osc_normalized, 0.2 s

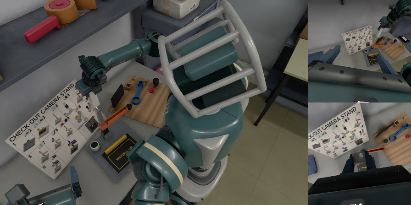R 476 111 384, 42 -3 -91, -10 -99 -1, 29. L 209 432 538, 80 -34 -50, -46 -88 -14, 110. Base. Camera -97 400 1039, 39 -49 -78, -79 -62 -1

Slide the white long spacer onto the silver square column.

[0.000, -0.002, -0.062, 0.000, 0.000, 0.000, 0.58, 0.000, 0.000, 0.000, 0.000, 0.000, 0.000, -1.00, 0.000, 0.000, 0.000]
